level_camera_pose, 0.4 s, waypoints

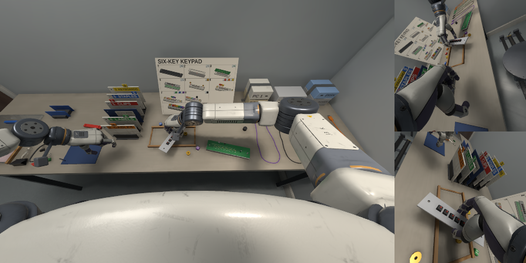R -111 567 343, 0 100 0, -88 0 47, 41, tips 15 19 124, 23 75 125, 6 75 125, -10 41 57, -21 40 52. L -409 537 241, 1 100 0, -90 1 -43, 41, tips 15 -9 117, 15 -85 118, 7 -44 74, -10 -40 66, -22 -39 59. Base. Head 0 58. Camera 628, 0 85 53, 100 0 0
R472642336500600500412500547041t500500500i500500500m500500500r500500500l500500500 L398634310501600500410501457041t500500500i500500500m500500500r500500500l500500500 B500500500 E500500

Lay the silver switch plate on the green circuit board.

R502642331500600500451500587026t500519496i499490498m500489497r499501499l500501499 Lm500501500r500500499l500500499
